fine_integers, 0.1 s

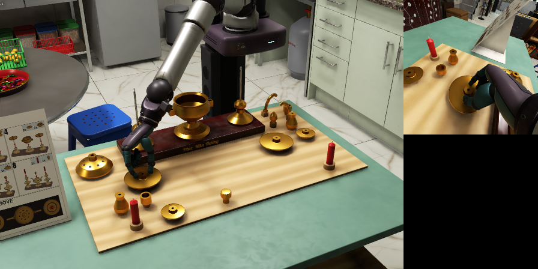R 583 -575 45, 42 4 -91, 9 -100 0, 17, tips 15 24 124, 15 69 126, 6 43 74, -10 40 66, -21 39 59. Base. Camera 1683 -828 809, -80 32 -50, 39 92 -3
58319,-57528,4488,-30471,-1317,-6681,1750,1502,2354,12423,1483,6870,12560,641,4337,7379,-1008,3977,6579,-2146,3929,5943,0,0,0

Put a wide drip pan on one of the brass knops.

58286,-57500,4068,-30498,-1363,-6684,1245,1502,2701,12423,1534,6272,12559,636,4327,7352,-1015,3981,6545,-2137,3920,5989,10,-13,0
